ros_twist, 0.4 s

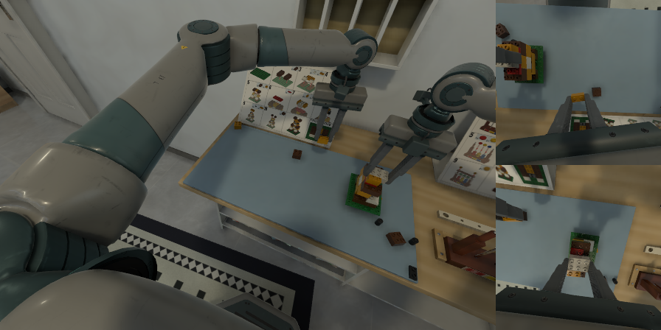R 596 -140 139, -1 8 -100, 1 -100 -8, 47. L 687 29 143, -1 0 -100, -19 98 0, 30. Camera 127 33 577, 59 29 -75, 43 -90 0

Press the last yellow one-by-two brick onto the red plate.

right_twist: {linear: {x: 0.010, y: -0.005, z: 0.014}, angular: {x: 0.02, y: 0.08, z: 0.00}}
right_gripper: {position: 0.038}
left_twist: {linear: {x: 0.000, y: 0.000, z: 0.000}, angular: {x: 0.00, y: 0.00, z: 0.00}}
left_gripper: {position: 0.000}
